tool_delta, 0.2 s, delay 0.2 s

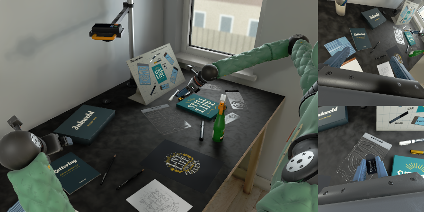R 129 735 1419, -67 71 23, 32 0 95, 25. L -315 536 669, -4 62 79, 92 -28 27, 110. Base. Camera 882, 1 50 87, 100 -1 0

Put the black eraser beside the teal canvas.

R452594492507500493492 L500500501500500500500 B500500500
